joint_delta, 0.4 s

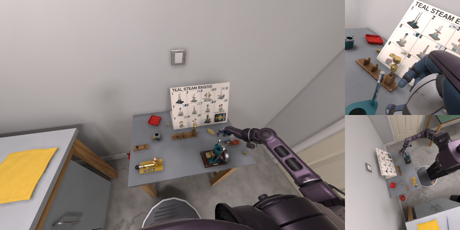R joints -17 56 10 96 102 -51 -33, 398 -329 158, 4 45 -89, 92 32 21, 17, tips 13 18 104, 13 59 105, 5 36 62, -8 34 55, -18 33 49. Torso joints 752. Base. Camera 127 -17 711, 65 -11 -75, -17 -99 0

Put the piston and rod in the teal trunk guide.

R615467429459486456328504t500498501i500503501m500500501r500500501l500500501 B500500500
